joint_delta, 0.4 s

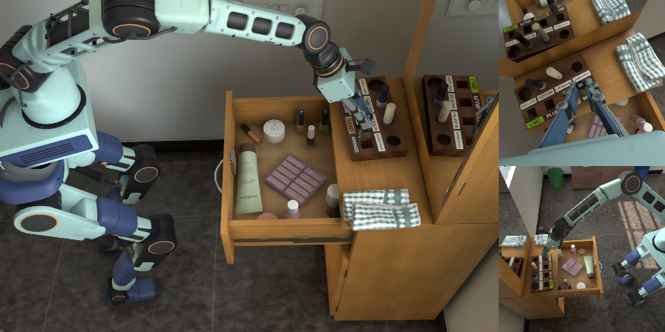R joints 41 52 36 79 123 -34 44, 715 -248 871, 45 -22 -86, -43 -90 0, 17. Torso joints 291. Base. Camera 281 -912 1817, 12 55 -83, 95 -30 -6

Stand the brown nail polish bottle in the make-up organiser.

R497507494491494505502493 B500500500
